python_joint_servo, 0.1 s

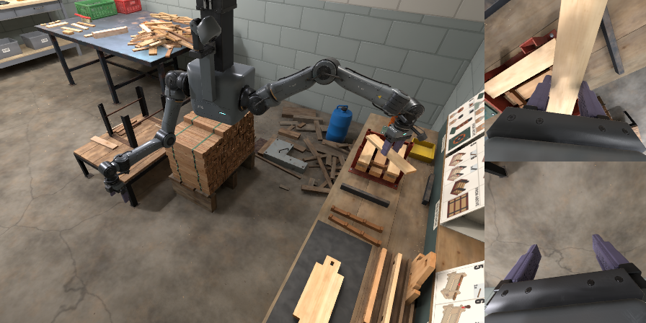R joints 20 4 12 76 0 -96 -13, 536 -357 604, 0 0 -100, 0 100 0, 94. L joints 8 132 -85 60 -32 70 -73, 9 861 1026, 0 0 -100, 70 -71 0, 49. Torso joints 271. Base. Camera 1106 679 1746, -67 -33 -66, -45 89 2
right.servo_j([0.344, 0.075, 0.208, 1.321, -0.001, -1.673, -0.220])
right.gripper.move(0.094)
left.servo_j([0.131, 2.306, -1.488, 1.051, -0.563, 1.213, -1.273])
left.gripper.move(0.049)
torso.move(0.271)
base.move(0.000, 0.000, 0.000)

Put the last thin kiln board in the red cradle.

right.servo_j([0.344, 0.075, 0.207, 1.321, -0.001, -1.673, -0.219])
left.servo_j([0.167, 2.321, -1.602, 1.065, -0.428, 1.225, -1.473])
left.gripper.move(0.039)
